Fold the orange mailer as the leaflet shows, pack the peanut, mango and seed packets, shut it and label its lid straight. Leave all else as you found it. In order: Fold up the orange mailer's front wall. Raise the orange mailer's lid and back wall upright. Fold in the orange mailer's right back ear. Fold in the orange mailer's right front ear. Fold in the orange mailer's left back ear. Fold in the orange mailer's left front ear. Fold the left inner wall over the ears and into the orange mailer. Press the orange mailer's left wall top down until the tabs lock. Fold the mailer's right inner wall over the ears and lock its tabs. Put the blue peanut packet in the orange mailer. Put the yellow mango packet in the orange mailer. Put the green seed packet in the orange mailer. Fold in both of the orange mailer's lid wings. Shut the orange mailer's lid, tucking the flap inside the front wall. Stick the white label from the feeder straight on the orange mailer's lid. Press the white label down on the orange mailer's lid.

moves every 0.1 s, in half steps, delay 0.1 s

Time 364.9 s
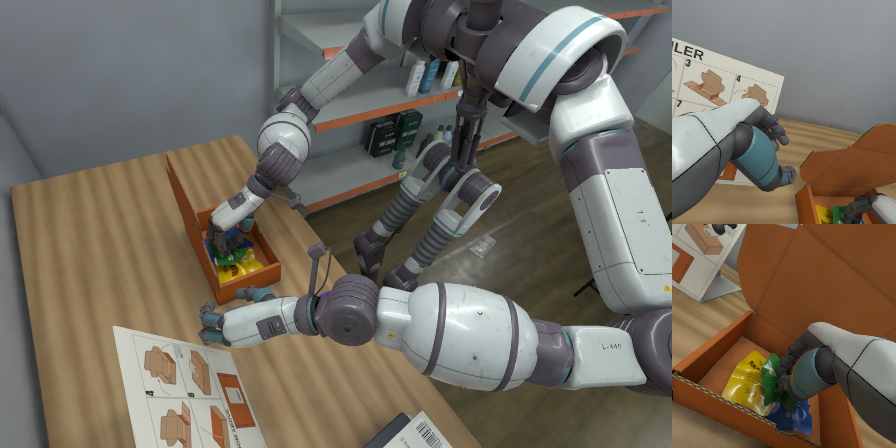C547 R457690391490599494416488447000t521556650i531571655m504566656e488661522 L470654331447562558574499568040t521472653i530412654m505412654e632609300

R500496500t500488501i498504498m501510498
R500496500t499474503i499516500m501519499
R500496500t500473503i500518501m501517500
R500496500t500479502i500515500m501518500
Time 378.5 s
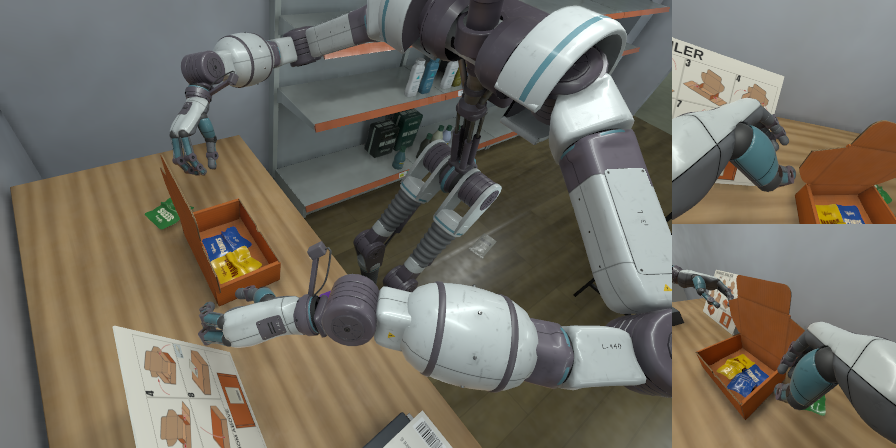C547 R435660430533589468452486413016t522542652i530576654m506579654e484631568 L470654331447562558574499568040t521472653i530412654m505412654e632609300

R535508443498466517500t500496501i500503501m500500501
R537510445498464517500
R535510445498464515500
R535508443498466515500
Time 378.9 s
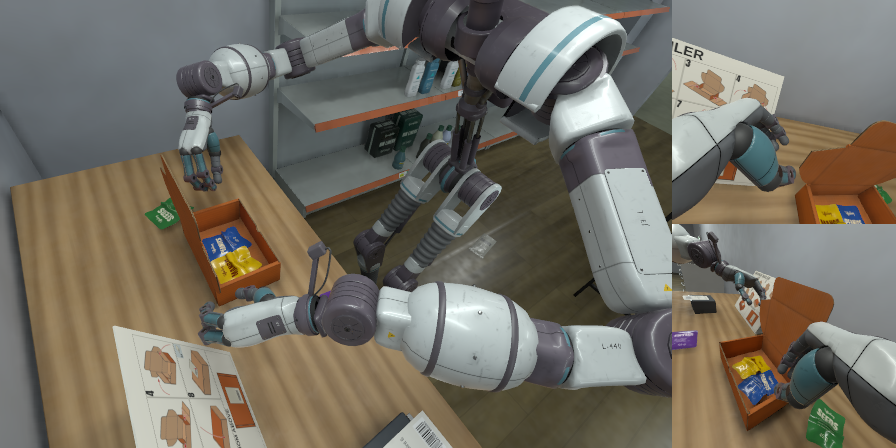C547 R442662419530592474475481405019t522539653i530578654m506579655e481636559 L470654331447562558574499568040t521472653i530412654m505412654e632609300

R535508443498466517500
R535510445498466517500
R537512445498464517500
R537518443498466517500
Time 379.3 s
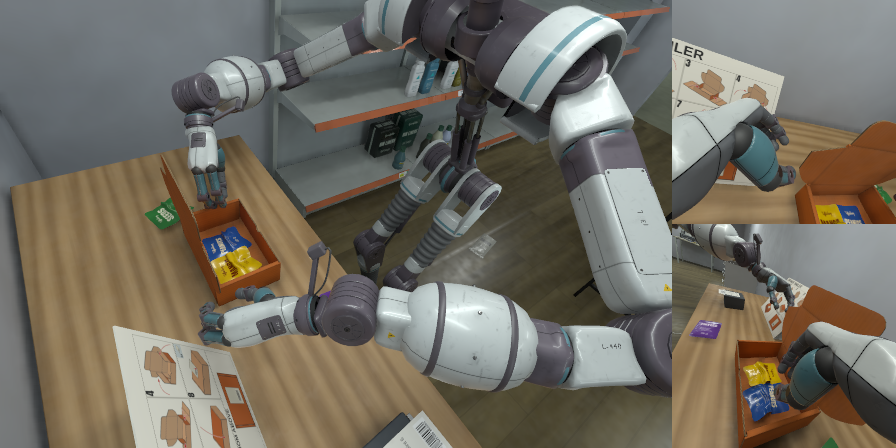C547 R449665407524595480503479402021t522538653i530579655m506579655e477641546 L470654331447562558574499568040t521472653i530412654m505412654e632609300

R538536447497472513500
R536554454498480509500
R531568467497488505500
R523568477
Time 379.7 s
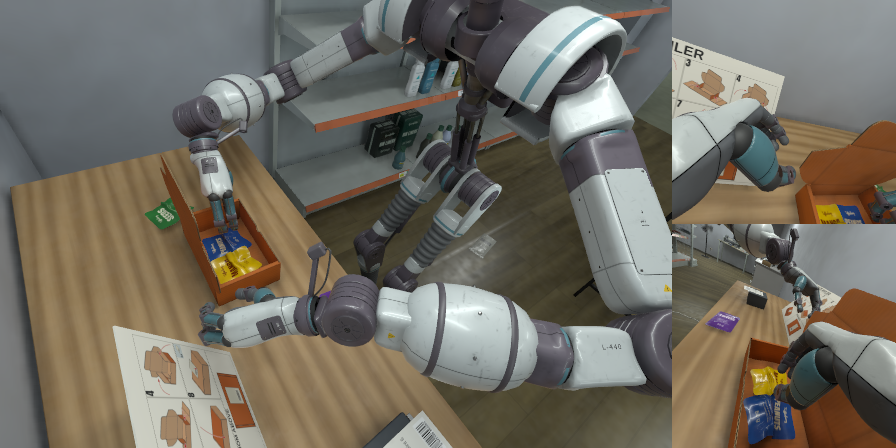C547 R457674396519597483523479405021t522538653i530579655m506579655e475645534 L470654331447562558574499568040t521472653i530412654m505412654e632609300

R513562486498500499500
R503548487496502499500
R496540491
R492534494496500501500
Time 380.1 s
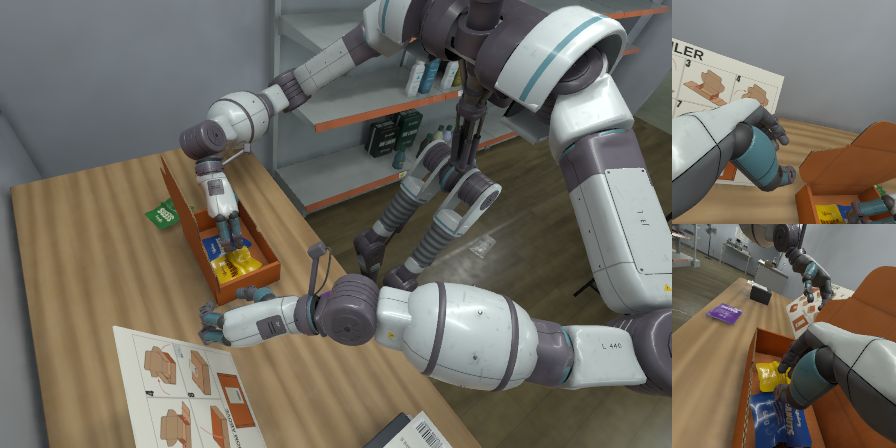C547 R459686393520596481523477406021t522538653i530579655m506579655e480651531 L470654331447562558574499568040t521472653i530412654m505412654e632609300

R491530496496500499500
R493528496
R495518497498500501500
hold
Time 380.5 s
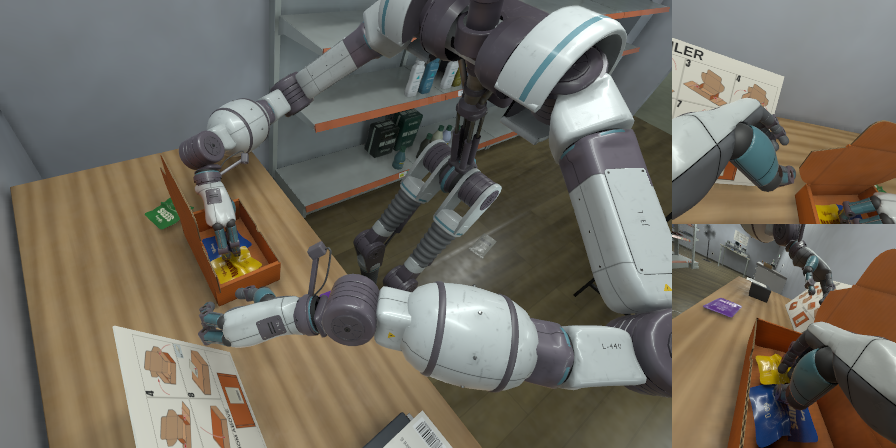C547 R457692392520596479523474406021t522538653i530579655m506579655e482653529 L470654331447562558574499568040t521472653i530412654m505412654e632609300

hold
Rt499499501
R500496500t499497501i500502500m500501500
R502462501t499493500i500505500m500506499
R503422503t499488500i500508500m500509500
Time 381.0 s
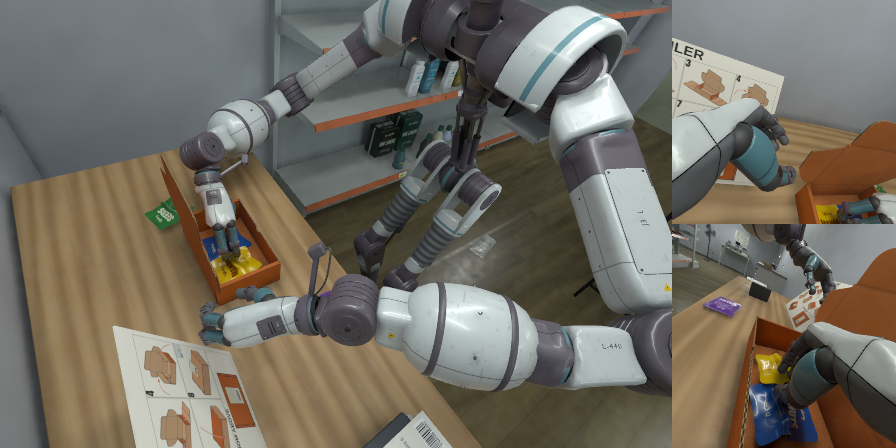C547 R457692392520596479523474406022t522537654i530579655m506579655e482654529 L470654331447562558574499568040t521472653i530412654m505412654e632609300

R501400510500502500500t500488500i500510500m500510500
R497406519502504499500t500490500i500511500m500510500
R479430545506512500500t500491500i500511500m500510500
R460454570509520502500t500494500
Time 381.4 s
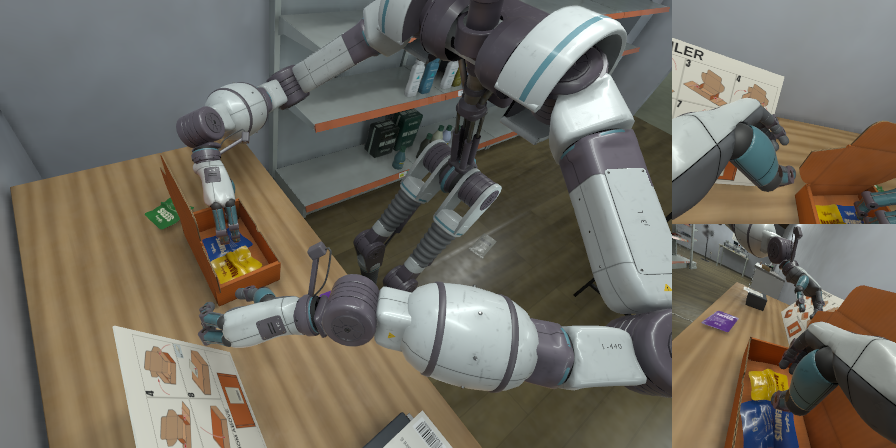C547 R457672395518596479521475405050t521523654i530593655m506593654e476646535 L470654331447562558574499568040t521472653i530412654m505412654e632609300

R450476587511524501500e497452583
R445486593511526501500
R444492593511526503500
R443496589511528503500
